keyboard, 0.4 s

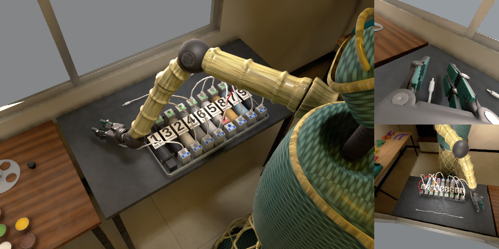R -388 1219 833, -78 38 49, 54 0 84, 44. Base. Camera 1295, 1 82 58, 100 -2 0

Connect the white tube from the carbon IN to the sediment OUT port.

> d3 f11 x10
